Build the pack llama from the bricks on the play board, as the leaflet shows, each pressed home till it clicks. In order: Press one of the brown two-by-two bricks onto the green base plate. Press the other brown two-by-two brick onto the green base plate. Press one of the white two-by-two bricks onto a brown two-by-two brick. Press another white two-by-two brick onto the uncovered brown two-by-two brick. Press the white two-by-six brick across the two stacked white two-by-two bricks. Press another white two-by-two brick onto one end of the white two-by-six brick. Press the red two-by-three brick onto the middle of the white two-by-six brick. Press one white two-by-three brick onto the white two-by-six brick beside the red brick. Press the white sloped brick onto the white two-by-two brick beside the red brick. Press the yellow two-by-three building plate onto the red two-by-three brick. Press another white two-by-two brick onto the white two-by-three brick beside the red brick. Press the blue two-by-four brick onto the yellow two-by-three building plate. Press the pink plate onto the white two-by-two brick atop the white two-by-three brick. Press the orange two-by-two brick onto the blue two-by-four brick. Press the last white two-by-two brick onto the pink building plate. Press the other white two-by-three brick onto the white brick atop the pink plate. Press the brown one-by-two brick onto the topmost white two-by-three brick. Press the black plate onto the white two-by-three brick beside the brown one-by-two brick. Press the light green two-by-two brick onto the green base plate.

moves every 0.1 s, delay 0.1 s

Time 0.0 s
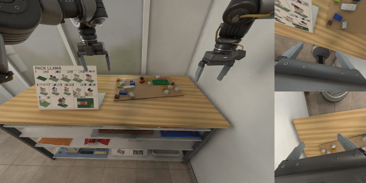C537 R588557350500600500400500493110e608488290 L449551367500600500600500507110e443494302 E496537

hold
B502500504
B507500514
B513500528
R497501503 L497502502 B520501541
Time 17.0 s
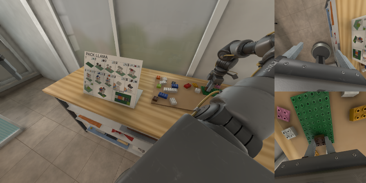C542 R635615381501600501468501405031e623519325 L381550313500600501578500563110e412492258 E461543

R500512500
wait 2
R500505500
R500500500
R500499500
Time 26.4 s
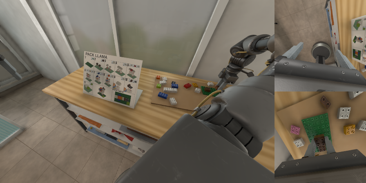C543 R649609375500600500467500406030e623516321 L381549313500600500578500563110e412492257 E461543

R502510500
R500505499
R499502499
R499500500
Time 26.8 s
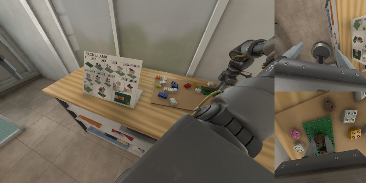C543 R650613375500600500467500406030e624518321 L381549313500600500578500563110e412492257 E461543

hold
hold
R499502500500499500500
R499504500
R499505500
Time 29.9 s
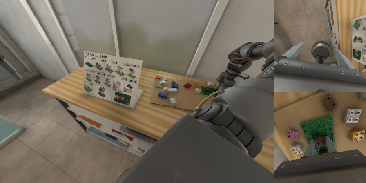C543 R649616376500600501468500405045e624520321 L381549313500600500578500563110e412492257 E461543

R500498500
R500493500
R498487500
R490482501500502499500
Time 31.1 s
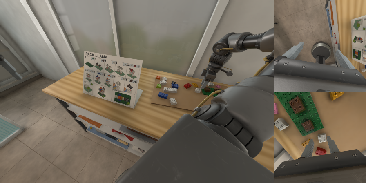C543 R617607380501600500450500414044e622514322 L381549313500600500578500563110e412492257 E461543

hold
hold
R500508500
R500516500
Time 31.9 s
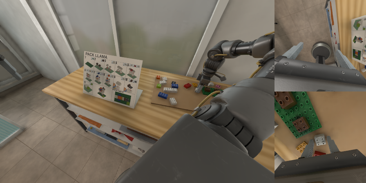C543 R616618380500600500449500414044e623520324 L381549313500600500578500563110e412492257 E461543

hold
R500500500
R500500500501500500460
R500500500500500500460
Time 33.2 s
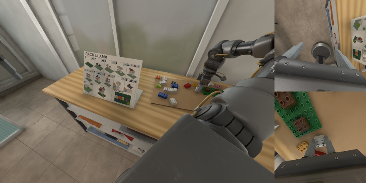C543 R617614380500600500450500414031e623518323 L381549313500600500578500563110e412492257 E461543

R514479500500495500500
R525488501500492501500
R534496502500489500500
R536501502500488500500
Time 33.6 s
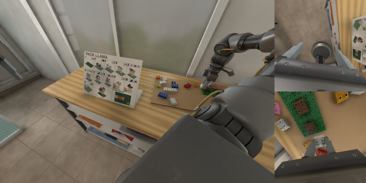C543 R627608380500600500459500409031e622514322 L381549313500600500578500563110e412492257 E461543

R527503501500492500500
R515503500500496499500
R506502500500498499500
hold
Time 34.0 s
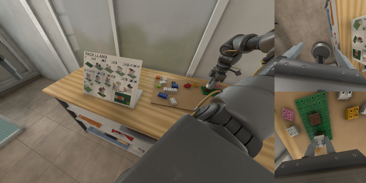C543 R635609380500600500467500405031e621515323 L381549313500600500578500563110e412492257 E461543

hold
hold
R500502500
R500504499500499500500
R500505499
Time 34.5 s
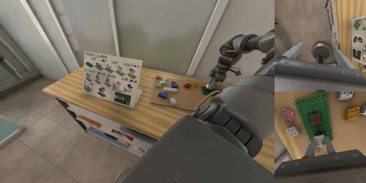C543 R635610381500600500468500405031e622516323 L381549313500600500578500563110e412492257 E461543

R500505500
R500505500
R499506500
R499507500
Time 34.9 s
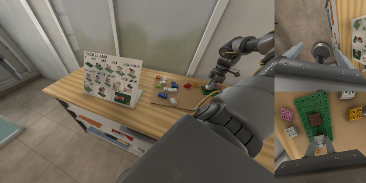C543 R635611381500600500468500405031e622517323 L381549313500600500578500563110e412492257 E461543

R500509500
R500508500
hold
hold
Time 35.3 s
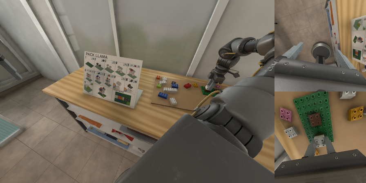C543 R635612381500600500468500405031e623517324 L381550313500600500578500563110e412492257 E461543

R499504500
R499501500500500500513
hold
hold
R500499500
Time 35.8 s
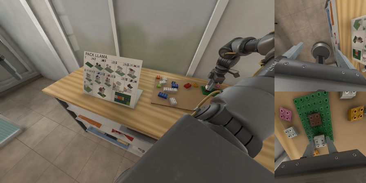C543 R634613380500600500468500405044e622517323 L381549313500600500578500563110e412492257 E461543

R500497500
R500494499
R500488499
R500479500
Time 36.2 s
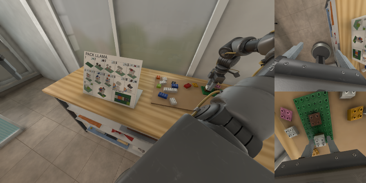C543 R634611380500600500468500405044e622516322 L381549313500600500578500563110e412492257 E461543

R501474501
R504477505500499500500
R510485511500497501500
R518499520499496501500
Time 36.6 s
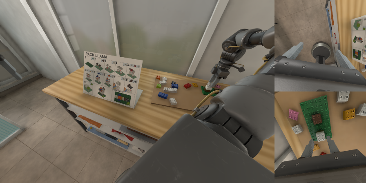C543 R636601382500600501469501405044e619511324 L381549313500600500578500563110e412492257 E461543

R525510527499495500503
R527515529500494500500
R527514528501493500500
R521510521501495499500
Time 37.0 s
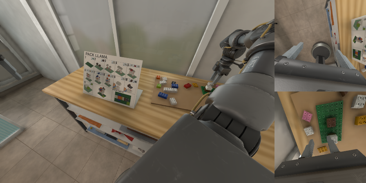C543 R648606394499600500479499402047e611523340 L381549313500600500578500563110e412492257 E461543

R515507515501497499500
R508503508
hold
hold
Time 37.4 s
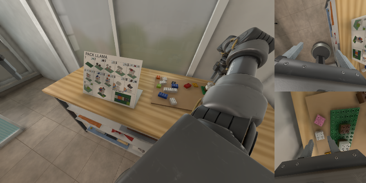C543 R652607399500600500481500402047e609529345 L381549313500600500578500563110e412492257 E461543

R499500500
hold
R500501500
R500507500
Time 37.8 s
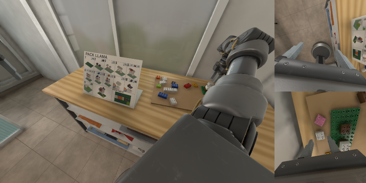C543 R652608399500600500481500402047e609529345 L381549313500600500578500563110e412492257 E461543

R500515500
R501521499
R501523500
R500518500
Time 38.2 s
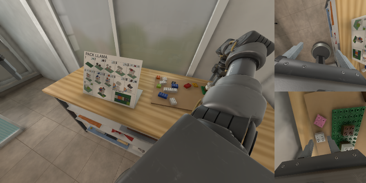C543 R652615399500600500481500402047e610533345 L381549313500600500578500563110e412492257 E461543

R500509500
hold
R500500500
R500500500500499500460
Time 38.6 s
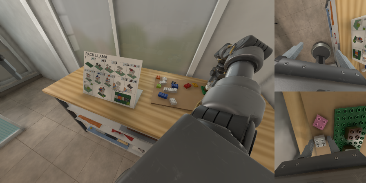C543 R652619399500600500481500402047e610535345 L381549313500600500578500563110e412492257 E461543

R500500500500500500460
R500500500500500500460
R499499500500500500490
R499499499500500500490
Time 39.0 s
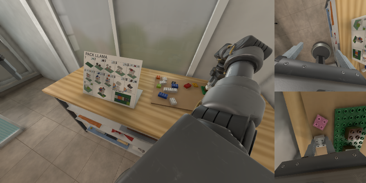C543 R652619399500600500482500402031e610535345 L381549313500600500578500563110e412492257 E461543

R500494500500500500490
R500488499
R499481496
R499478490500502500500
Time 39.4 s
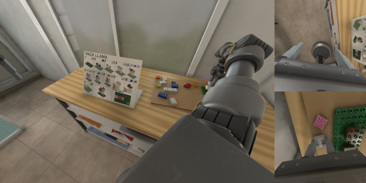C543 R652615398500600500482500402031e610531344 L381549313500600500578500563110e412492257 E461543

R498482481500504500500
R497490472499505500500e516473471
R497495467499505500500e518472466
R497497462499506500500
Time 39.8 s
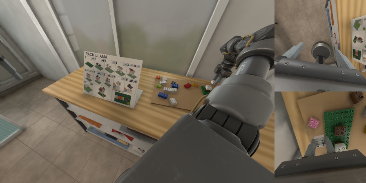C543 R651609389500600500476500403031e617521333 L381549313500600500578500563110e412492257 E461543

R496499462500507500500
R496501473500505500500
R498502485
R499502495499501501500
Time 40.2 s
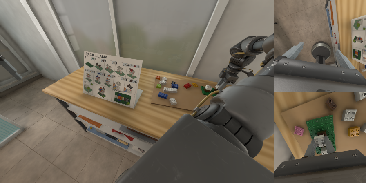C543 R650609376500600501468501405031e623516321 L381549313500600500578500563110e411492257 E461543

hold
R500500501500500500500
hold
hold
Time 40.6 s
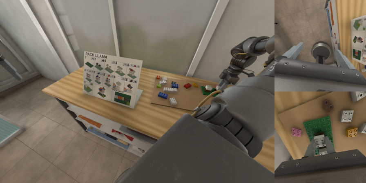C543 R650610375500600500468500405031e623516321 L381550313500600500578500563110e412492257 E461543

R500501500
R500503500
R500504500500499500500
R500505500
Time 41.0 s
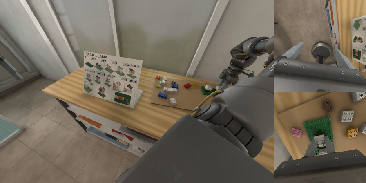C543 R650610375500600500468500405031e623517321 L381550313500600500578500563110e412492257 E461543

R500505499
R500506499
R500507500
R500508500
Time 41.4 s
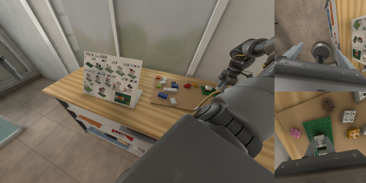C543 R650612376500600501469501405031e624518321 L381550313500600500578500563110e412492257 E461543

R500507500
hold
hold
R500503500
R500500500500500500513
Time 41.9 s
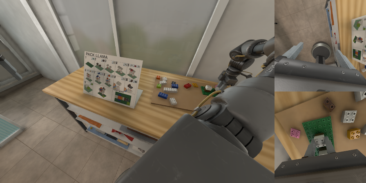C543 R650612376500600500469500405031e624518322 L381550313500600500578500563110e412492257 E461543

hold
hold
R500499500
R500498500
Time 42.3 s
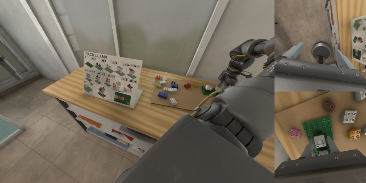C543 R650612375500600500469500405044e624518321 L381549313500600500578500563110e412492257 E461543

R500493500
R499487500
R495480499
R487477500
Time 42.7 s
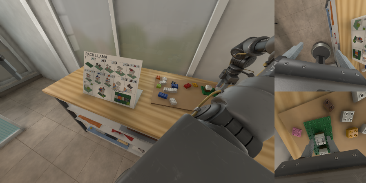C543 R649607375500600500469500405044e623514320 L381549313500600500578500563110e411492257 E461543

R473483502500498500500
R460494502500497500500
R452500503500497500500
R450503503499497501500
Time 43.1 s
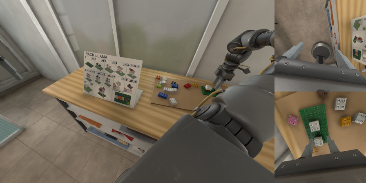C543 R633603376501600501472501404044e621510318 L381550313500600500578500563110e412492257 E461543

R448503504500496501500
R448503503500496500500
R447503503500497500500
R448503503500497501503
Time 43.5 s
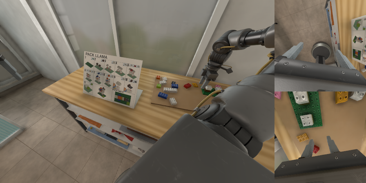C543 R611605378501600500477501403044e619510321 L381549313500600500578500563110e412492257 E461543

R448503503500497501500
R448504503500497501500
R448504504500496501500
R449503504499496500500e482504524
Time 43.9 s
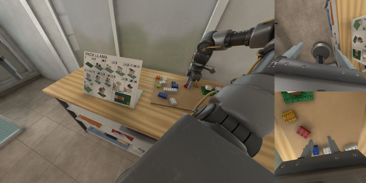C543 R585606380500600500483500402047e615513329 L381549313500600500578500563110e411492257 E461543

R449502503500497500500e478501525
R451502503500497501500e478500523
R461502502500497501500
R475502501
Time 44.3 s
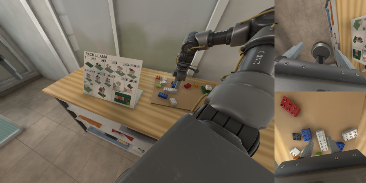C543 R568607381501600500486500401047e606512339 L381550313500600500578500563110e412492257 E461543

R488500501
R496499501
hold
hold
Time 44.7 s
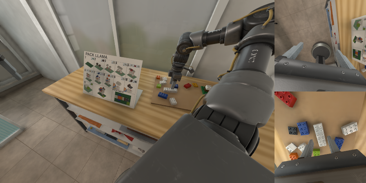C543 R565607381500600500487500401047e604512341 L381549313500600500578500563110e412492257 E461543

R500508500
R500517499
R500523499
R500524499
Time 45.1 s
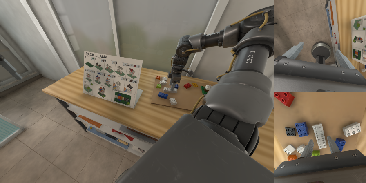C543 R565614381500600500487500401047e604516343 L381549313500600500578500563110e412492257 E461543

R500517500
R500508500
R500502499
hold
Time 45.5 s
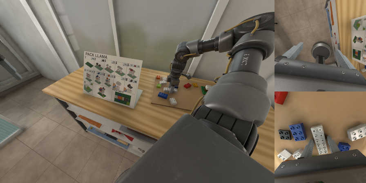C543 R565618381500600500487500401047e604519344 L381549313500600500578500563110e412492257 E461543

R500500500
R500500500500500500460
R500500500500500500460
R500500500500500500460
R500500500500500500460
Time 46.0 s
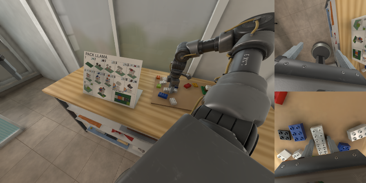C543 R565619381500600500487500401031e604519344 L381549313500600500578500563110e412492257 E461543

R500499500500500500469
hold
hold
R500493499
R501486499
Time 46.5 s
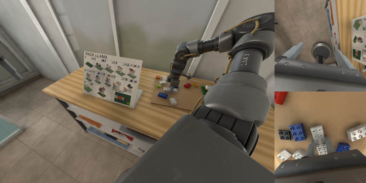C543 R565618381500600500487500401031e604518344 L381549313500600500578500563110e412492257 E461543

R507479499
R517477499500501500500
R533481499500503500500
R547488499500504500500
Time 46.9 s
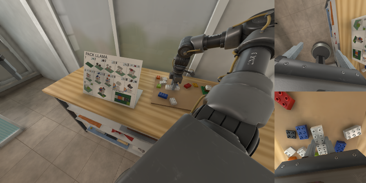C543 R570609381500600500486500401031e610515337 L381550313500600500578500563110e412492257 E461543

R553492498500504500500
R555493497500504499500e515491475
R555493497500504499500e510488478
R555493498500504499500e509490480
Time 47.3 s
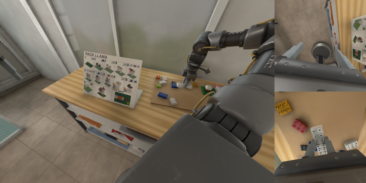C543 R596605380499600500479500402031e617512326 L381549313500600500578500563110e412492257 E461543

R554493498500504499500
R555494498500504499500
R555497498500504499500
R555498498500504500500
